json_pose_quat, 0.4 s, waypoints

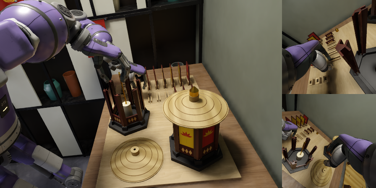R 461 -10 284, 0 0 -100, 99 17 0, 34, tips 15 22 124, 21 72 125, 4 71 125, -12 72 122. L 513 234 88, 0 0 -100, -98 -21 0, 9, tips 15 -29 124, 16 -64 126, 6 -44 74, -10 -40 66. Base. Camera 588 -561 564, -8 84 -54, 99 0 -15
{"right": {"position": [0.461, -0.010, 0.284], "rotation": [0.002, 0.644, 0.765, 0.000], "gripper": 0.034, "thumb": [0.015, 0.022, 0.124], "index": [0.021, 0.072, 0.125], "middle": [0.004, 0.071, 0.125], "ring": [-0.012, 0.072, 0.122]}, "left": {"position": [0.513, 0.234, 0.088], "rotation": [0.001, 0.777, -0.629, 0.000], "gripper": 0.009, "thumb": [0.015, -0.029, 0.124], "index": [0.016, -0.064, 0.126], "middle": [0.006, -0.044, 0.074], "ring": [-0.010, -0.040, 0.066]}, "base": [0.000, 0.000, 0.000]}

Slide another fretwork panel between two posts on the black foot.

{"right": {"gripper": 0.035, "middle": [0.004, 0.072, 0.125]}, "left": {"position": [0.663, 0.240, 0.073], "rotation": [-0.098, 0.708, -0.692, -0.102], "thumb": [0.015, -0.030, 0.124], "ring": [-0.010, -0.040, 0.065]}}
